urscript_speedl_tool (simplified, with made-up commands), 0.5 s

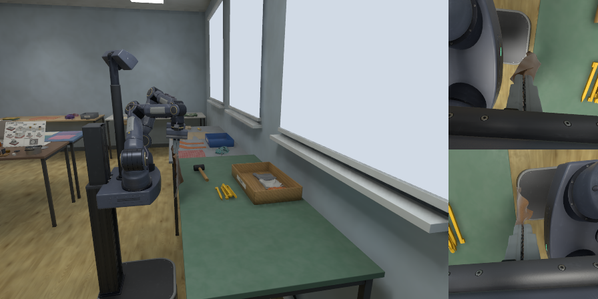R -262 376 1423, -10 100 -2, -98 -10 -19, 2. L -304 376 1631, -10 99 -1, 97 10 20, 2. Base. Camera 688, 0 25 97, 100 0 0

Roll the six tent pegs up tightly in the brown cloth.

right: speedl(in_tool([0.000, 0.000, 0.000, 0.00, 0.00, 0.00]), a=5)
right: rq_move(255)
left: speedl(in_tool([0.000, 0.000, 0.000, 0.00, 0.00, 0.00]), a=5)
left: rq_move(255)
set_base([0.000, 0.000, 0.000])
